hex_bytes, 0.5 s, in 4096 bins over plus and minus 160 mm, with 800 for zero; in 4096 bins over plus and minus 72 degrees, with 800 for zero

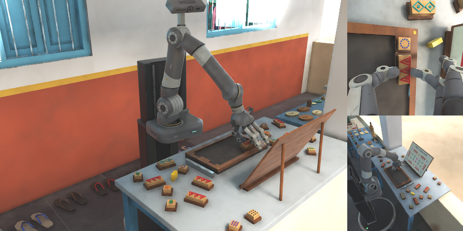R 360 717 1449, 32 95 -6, 59 -25 -77, 24, tips 0 -25 158, 30 94 176, 0 22 160, -30 95 176. Base. Camera 1652, -1 36 93, 100 2 0

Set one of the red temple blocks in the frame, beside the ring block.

7ED801897800800800EF9800800800800800800800800800800800800800800800
